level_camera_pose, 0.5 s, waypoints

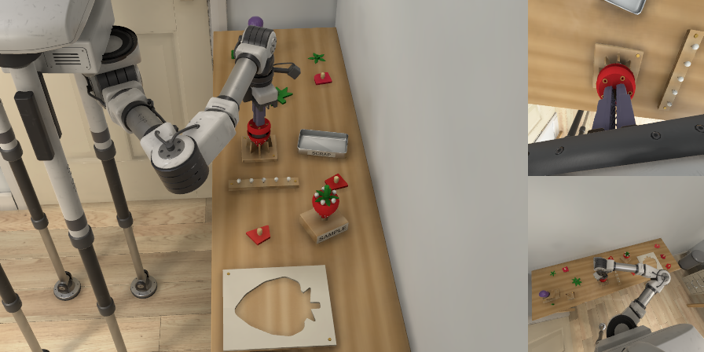R -20 1027 1178, -1 100 1, 42 1 -91, 4. Base. Camera 1133, -1 72 69, 100 1 0
R495757544499600501542501409004 B500500500

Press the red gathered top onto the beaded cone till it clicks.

R495758544498600500541501409003
